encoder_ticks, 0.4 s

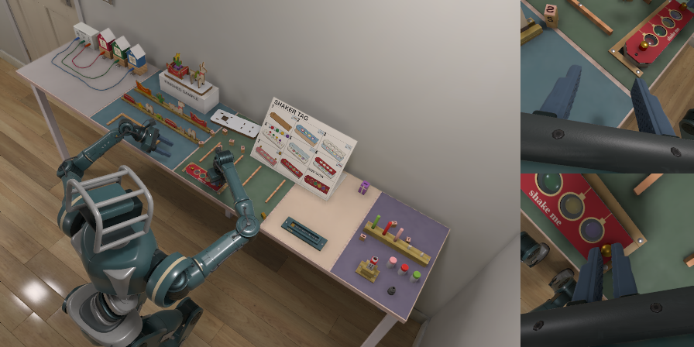R joints 94 17 -81 75 -88 88 -5, 545 -23 43, 10 19 -98, 89 -46 0, 11. L joints 47 58 -26 99 -81 70 -31, 537 252 74, 45 -68 -58, -84 -55 0, 55. Torso joints 244. Base. Camera -359 -724 1518, 55 31 -77, 57 -82 8
3117,2243,1125,2898,1048,3053,1996,11,2588,2705,1750,3171,1125,2841,1695,55,244,0,0,2048

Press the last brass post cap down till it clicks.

3109,2294,1146,3044,1003,2968,2182,60,2587,2705,1750,3171,1126,2840,1694,55,245,0,0,2048
